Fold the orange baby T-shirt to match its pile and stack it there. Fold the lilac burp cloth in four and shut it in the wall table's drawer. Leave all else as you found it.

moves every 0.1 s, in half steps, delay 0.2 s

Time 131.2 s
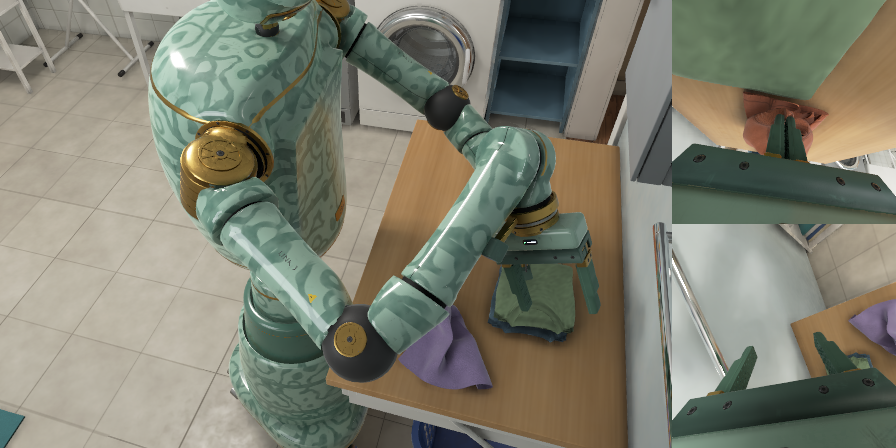C547 R562661358533585458424550541080e495648340 L580737454516583553404500528012e543672488

L497500500491500505500
L499498498494500502500
L500498500
hold
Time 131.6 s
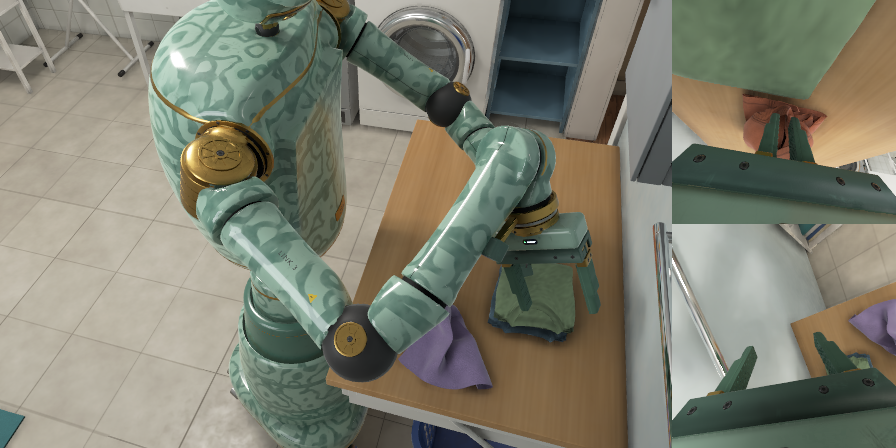C547 R562661358533585458424550541080e495648340 L580737454514587548404500528014e544673492

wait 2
L499492498494500502500
L499484498485500504500
L498478501479500506500
L498476501476500508497
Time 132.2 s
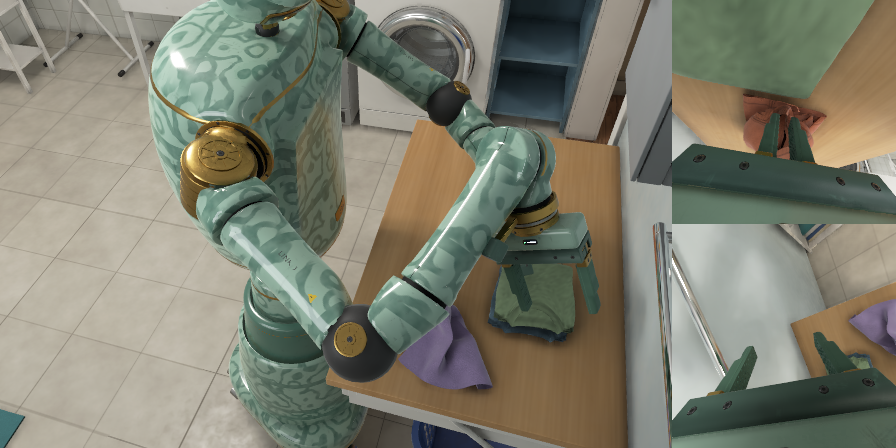C547 R562661358533585458424550541080e495648340 L580736454513588545404500528014e545672495

L497480502473500508500
L496484505472500509497
L498490514472500509500
L499492521475500510500
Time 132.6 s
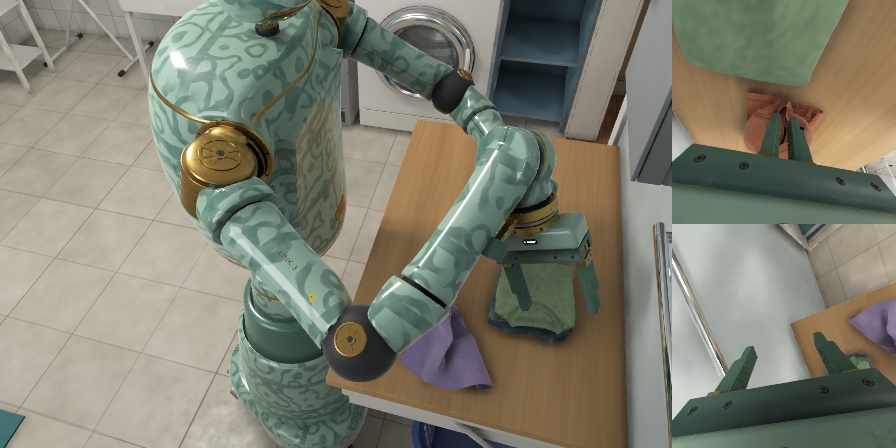C547 R562661358533585458424550541080e495648340 L580732454509595529404500529006e548672506

L498496524478500507500
L499496518484500505500e492514545
L499498511490500503500
L499498506497500502503
